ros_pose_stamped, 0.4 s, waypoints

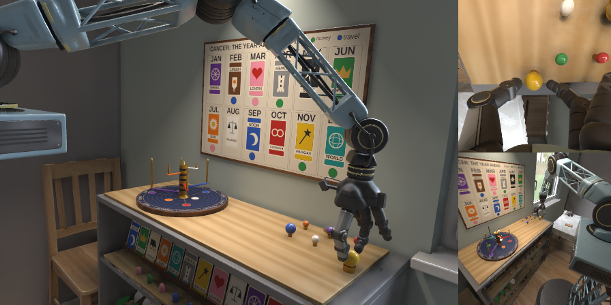R 631 -574 951, 0 0 -100, 98 -22 0, 48, tips 0 -37 176, 30 125 157, 0 34 178, -30 123 159. Camera -181 -782 1301, 80 58 -16, 59 -80 5
pose: {position: {x: 0.6312, y: -0.5735, z: 0.9507}, orientation: {x: -0.781, y: -0.625, z: 0.000, w: 0.002}}
gripper: {position: 0.0480}
thumb: {thumb_x: 0.0000, thumb_y: -0.0372, thumb_z: 0.1756}
index: {index_x: 0.0303, index_y: 0.1250, index_z: 0.1568}
middle: {middle_x: 0.0000, middle_y: 0.0341, middle_z: 0.1783}
ring: {ring_x: -0.0303, ring_y: 0.1229, ring_z: 0.1587}

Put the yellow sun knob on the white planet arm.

pose: {position: {x: 0.6310, y: -0.5735, z: 0.9351}, orientation: {x: -0.783, y: -0.622, z: -0.001, w: 0.002}}
gripper: {position: 0.0483}
thumb: {thumb_x: 0.0000, thumb_y: -0.0370, thumb_z: 0.1756}
index: {index_x: 0.0303, index_y: 0.1239, index_z: 0.1577}
middle: {middle_x: 0.0000, middle_y: 0.0346, middle_z: 0.1784}
ring: {ring_x: -0.0303, ring_y: 0.1253, ring_z: 0.1563}
